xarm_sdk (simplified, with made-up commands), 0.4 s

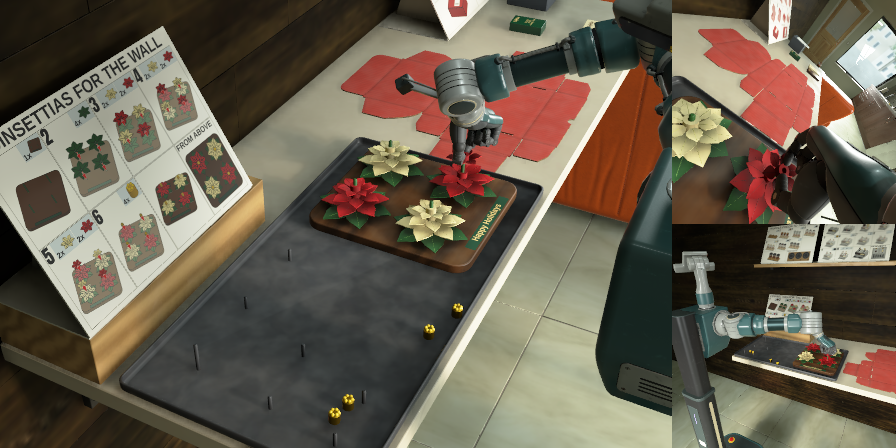R 473 -502 89, -1 0 -100, -1 -100 0, 5, tips 18 32 107, 19 59 108, 7 45 63, -10 43 56, -22 42 51. Base. Camera 32 806 955, 38 -71 -60, -88 -47 -1
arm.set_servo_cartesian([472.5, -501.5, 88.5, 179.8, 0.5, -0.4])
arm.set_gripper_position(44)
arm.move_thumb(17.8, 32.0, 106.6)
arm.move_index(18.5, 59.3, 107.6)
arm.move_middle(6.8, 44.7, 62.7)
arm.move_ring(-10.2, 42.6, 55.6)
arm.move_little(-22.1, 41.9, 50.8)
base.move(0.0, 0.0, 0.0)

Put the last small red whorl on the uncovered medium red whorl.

arm.set_servo_cartesian([472.5, -501.3, 83.5, 179.8, 0.4, -0.4])
arm.set_gripper_position(0)
arm.move_thumb(16.9, 35.0, 103.6)
arm.move_index(19.4, 52.7, 104.3)
arm.move_ring(-10.6, 42.1, 55.8)
arm.move_little(-21.7, 41.9, 50.7)
base.move(0.2, -0.2, 0.0)
